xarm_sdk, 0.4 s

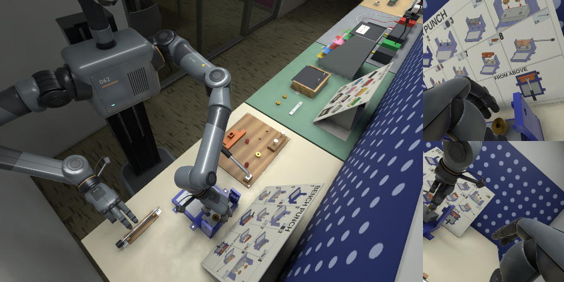R 479 -245 139, 49 8 -87, 86 13 50, 96, tips 17 -13 122, 29 106 123, 6 107 125, -13 40 67. L 664 6 81, 4 -5 -100, -83 -56 0, 37, tips 17 -20 124, 26 -73 125, 6 -73 124, -13 -40 67. Base. Camera 821 -183 874, -44 40 -80, 64 77 4
right.set_servo_cartesian([479.3, -244.6, 139.4, 150.3, -0.2, 98.5])
right.set_gripper_position(850)
right.move_thumb(16.8, -13.0, 121.8)
right.move_index(29.1, 106.0, 123.5)
right.move_middle(5.6, 107.0, 124.6)
right.move_ring(-13.1, 40.0, 66.9)
left.set_servo_cartesian([663.9, 5.6, 80.5, -179.7, -3.8, -56.0])
left.set_gripper_position(324)
left.move_thumb(16.7, -20.0, 123.5)
left.move_index(25.9, -73.1, 124.8)
left.move_middle(5.6, -73.1, 124.3)
left.move_ring(-13.1, -40.1, 66.5)
base.move(0.0, 0.0, 0.0)

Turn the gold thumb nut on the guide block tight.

right.move_thumb(16.8, -12.7, 121.9)
right.move_index(29.1, 105.9, 123.5)
right.move_ring(-13.0, 40.1, 67.2)
left.set_servo_cartesian([664.2, 6.2, 85.4, -180.0, -4.9, -58.5])
left.set_gripper_position(317)
left.move_thumb(16.7, -20.3, 123.7)
left.move_index(26.3, -73.8, 124.8)
left.move_middle(5.6, -73.2, 124.2)
left.move_ring(-13.2, -40.1, 66.3)
